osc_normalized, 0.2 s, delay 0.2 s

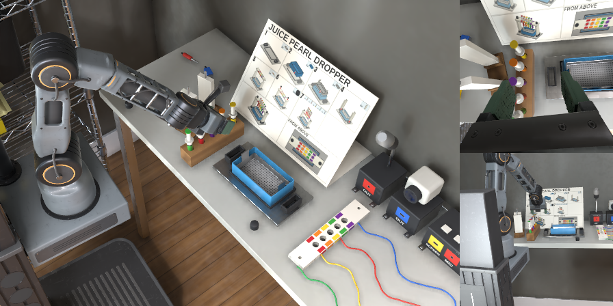R 482 -78 176, 66 16 -73, 24 -97 1, 72. Base. Camera -122 -1059 1471, 34 52 -78, 84 -55 0

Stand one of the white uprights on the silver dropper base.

[-0.093, 0.277, 0.023, -0.004, 0.012, 0.067, -0.52, 0.000, 0.000, 0.000]
